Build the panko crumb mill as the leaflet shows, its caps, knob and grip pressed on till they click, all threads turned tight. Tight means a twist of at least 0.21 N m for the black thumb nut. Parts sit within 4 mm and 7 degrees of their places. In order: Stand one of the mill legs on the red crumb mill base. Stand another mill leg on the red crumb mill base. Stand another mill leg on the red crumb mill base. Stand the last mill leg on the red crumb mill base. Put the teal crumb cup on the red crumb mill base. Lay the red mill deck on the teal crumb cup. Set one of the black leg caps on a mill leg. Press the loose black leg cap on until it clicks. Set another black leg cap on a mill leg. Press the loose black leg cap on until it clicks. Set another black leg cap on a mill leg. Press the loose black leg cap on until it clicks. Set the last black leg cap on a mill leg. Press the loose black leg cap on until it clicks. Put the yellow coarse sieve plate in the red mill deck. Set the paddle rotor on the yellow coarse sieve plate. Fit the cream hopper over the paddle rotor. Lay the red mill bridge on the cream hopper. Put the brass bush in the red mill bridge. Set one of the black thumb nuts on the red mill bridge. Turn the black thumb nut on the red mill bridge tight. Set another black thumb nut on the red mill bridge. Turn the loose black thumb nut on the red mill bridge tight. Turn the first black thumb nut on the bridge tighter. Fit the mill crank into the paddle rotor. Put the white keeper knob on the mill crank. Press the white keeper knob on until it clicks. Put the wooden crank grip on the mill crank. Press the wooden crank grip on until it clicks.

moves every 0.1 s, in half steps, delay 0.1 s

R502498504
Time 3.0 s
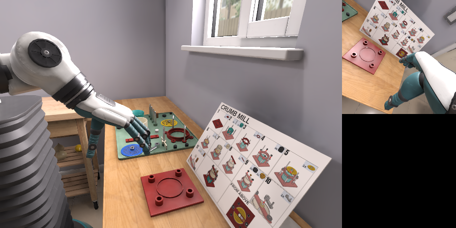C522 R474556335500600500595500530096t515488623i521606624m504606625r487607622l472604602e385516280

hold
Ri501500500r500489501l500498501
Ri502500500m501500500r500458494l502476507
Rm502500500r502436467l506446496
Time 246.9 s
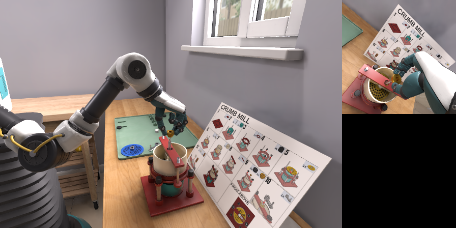C522 R503564374500600501595500532019t515530624i524563625m507564625r490543556l478542551e421567351

R498502501
R498506501
R496514502
R496520502
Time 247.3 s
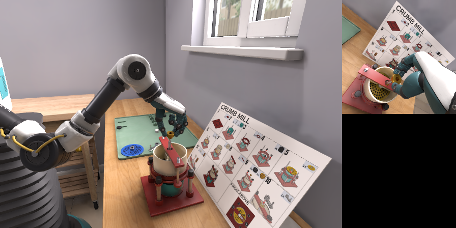C522 R503566374499600500595501532019t515530624i524563625m507564625r490543556l478542551e420568351

R496524502
R498524501
R496524502t502511497i499496499
R496522502
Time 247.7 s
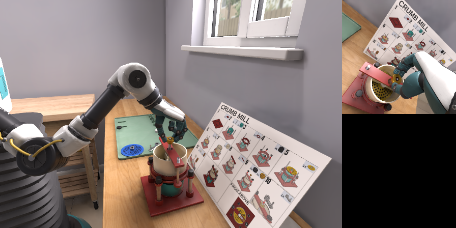C522 R503571374499600500595501532019t515530624i524563625m507564625r490543556l478542551e418571350

R496518500
R498510501
R498504501
R496504502
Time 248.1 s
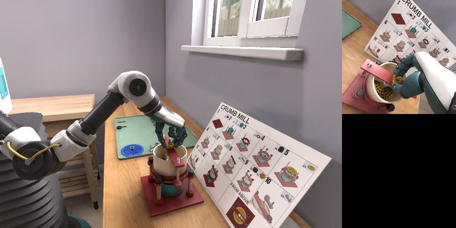C522 R503575374499600500595501532019t516530624i524563625m507564625r490543556l478542551e417572349

hold
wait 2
R498496501
R498498501
hold
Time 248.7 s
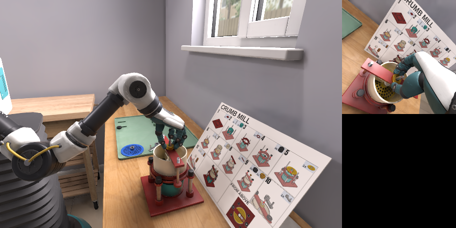C522 R503576374499600500595501532019t516530624i524563625m507564625r490543556l478542551e416572349

hold
Rt500510497
hold
hold
Rt500505499i500498500m500497499
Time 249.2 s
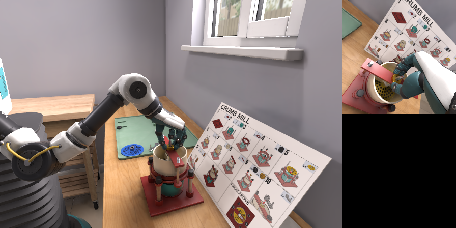C522 R503576374499600500595501532019t515530624i524563625m507564625r490543556l478542551e416572349

Rt501500500i500501500m500499500
Rt500498500i500502500m500502500
Rt500496500i500504500m500504500
Rt500494500i500507500m500508500r500499502l500499501
